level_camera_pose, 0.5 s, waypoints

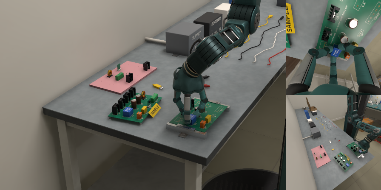R 114 719 1218, 1 100 0, 77 0 -64, 23, tips 0 -10 153, 21 12 153, -22 13 153. Base. Camera 763, -2 47 88, 100 4 0
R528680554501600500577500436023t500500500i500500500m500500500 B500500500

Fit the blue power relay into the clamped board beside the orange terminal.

R528681554501600500577500436008t500499499i498499499m502499499
